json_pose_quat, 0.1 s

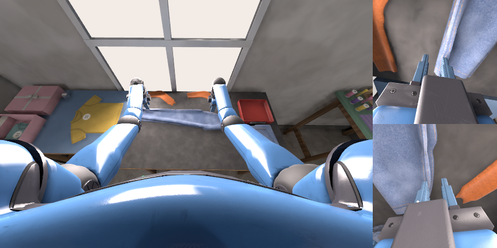R 637 -196 46, -10 0 -99, 99 -1 -10, 29. L 665 294 45, 3 -1 -100, -100 0 -3, 28. Base. Head 0 62. Camera 95 0 815, 47 0 -88, 0 -100 0
{"right": {"position": [0.637, -0.196, 0.046], "rotation": [0.037, -0.709, -0.704, 0.037], "gripper": 0.029}, "left": {"position": [0.665, 0.294, 0.045], "rotation": [0.009, -0.708, 0.706, -0.015], "gripper": 0.028}, "base": [0.000, 0.000, 0.000], "head": [-0.001, 1.082]}

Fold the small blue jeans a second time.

{"right": {"position": [0.645, -0.196, 0.051], "rotation": [0.017, -0.709, -0.704, 0.017]}, "left": {"position": [0.674, 0.294, 0.050], "rotation": [0.028, -0.707, 0.706, -0.033]}}
